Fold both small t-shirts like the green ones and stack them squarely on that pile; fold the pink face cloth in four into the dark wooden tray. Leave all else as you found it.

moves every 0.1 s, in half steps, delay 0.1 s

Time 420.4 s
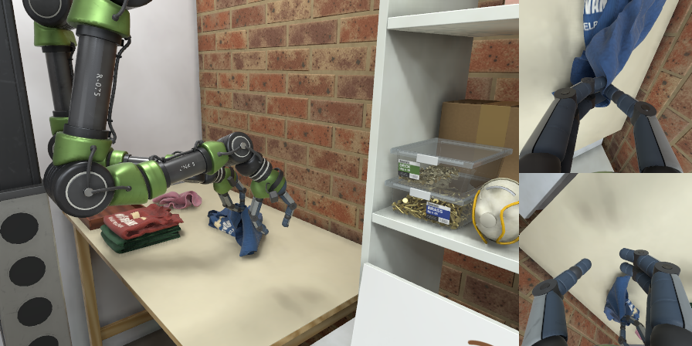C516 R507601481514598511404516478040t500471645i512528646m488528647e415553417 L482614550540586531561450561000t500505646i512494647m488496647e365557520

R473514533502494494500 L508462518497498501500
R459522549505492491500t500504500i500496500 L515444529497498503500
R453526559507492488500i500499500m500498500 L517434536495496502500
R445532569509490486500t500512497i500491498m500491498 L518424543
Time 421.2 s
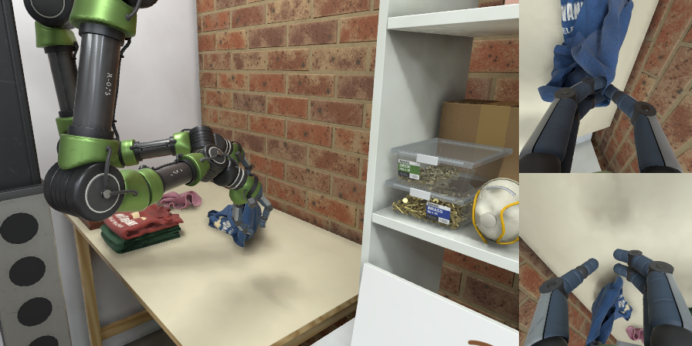C516 R494610500524595518409528471017t500483643i512518645m488517645e421553410 L488595561537588529560453565000t500505646i512494647m488496647e370557521

R435546591507490486500t500493503 L521428565499496497500
R442544583509490488500 L518438562
R447540574508492490500 L515444557501496498500
R453534564505494491500 L512454549
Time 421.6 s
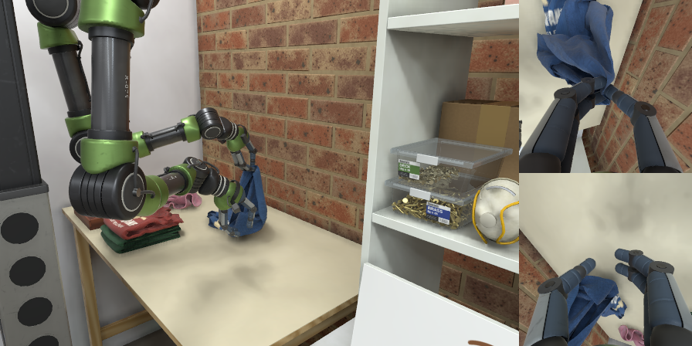C516 R484618514530593523413537467027t500477646i512521646m488521646e430554413 L491584572537588529558454567000t500505646i512494647m488496647e377556523

R460530556505494493500 L510462542500498500500
R474520537 L505476527
R485510518501498498500 L503486516
hold
